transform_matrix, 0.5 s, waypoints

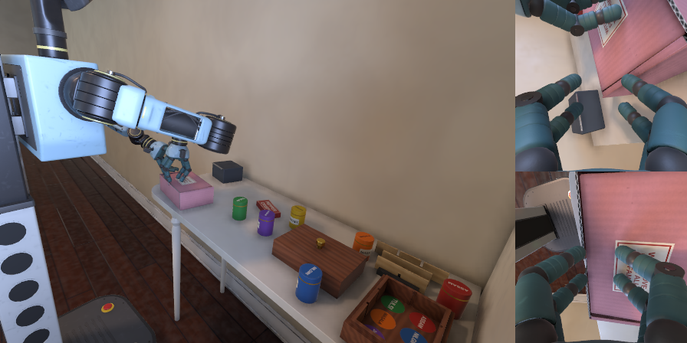R 375 -28 848, -15 3 -99, 97 -21 -15, 31, tips 19 -24 131, 19 23 131, -19 23 131, -19 -24 131. L 456 70 864, 40 -80 -45, -37 31 -88, 42, tips 19 29 131, 19 -29 131, -19 -29 131, -19 29 131. Base. Camera -155 -844 1217, 75 58 -32, 63 -77 10
right matrix: 0.212 0.966 -0.149 0.375 0.977 -0.210 0.033 -0.028 0.000 -0.153 -0.988 0.848; gripper: 0.031; thumb: 0.019 -0.024 0.131; index: 0.019 0.023 0.131; middle: -0.019 0.023 0.131; ring: -0.019 -0.024 0.131
left matrix: -0.838 -0.370 0.400 0.456 -0.517 0.310 -0.797 0.070 0.171 -0.875 -0.452 0.864; gripper: 0.042; thumb: 0.019 0.029 0.131; index: 0.019 -0.029 0.131; middle: -0.019 -0.029 0.131; ring: -0.019 0.029 0.131
base: 0.000 0.000 0.000

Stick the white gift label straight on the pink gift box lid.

right matrix: 0.211 0.966 -0.151 0.415 0.977 -0.208 0.036 -0.036 0.003 -0.156 -0.988 0.849; gripper: 0.033; thumb: 0.019 -0.024 0.132; index: 0.019 0.024 0.131; middle: -0.019 0.024 0.131
left matrix: -0.839 -0.370 0.400 0.456 -0.517 0.311 -0.797 0.069 0.171 -0.876 -0.452 0.862; gripper: 0.046; thumb: 0.018 0.033 0.131
